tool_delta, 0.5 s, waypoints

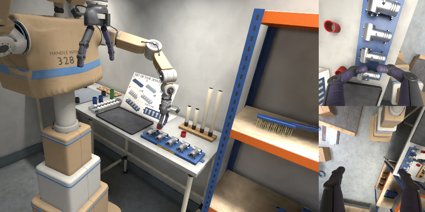R -178 129 631, 0 100 0, 39 0 92, 126, tips 0 -74 146, 0 74 147. L 82 570 1043, 0 100 0, -39 0 -92, 19, tips 0 18 130, 0 -17 131. Base. Camera 670, 4 39 92, 99 -10 0

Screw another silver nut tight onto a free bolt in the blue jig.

R500499500500500500500 L500501500500500500501t500500500i500500500 B461531561
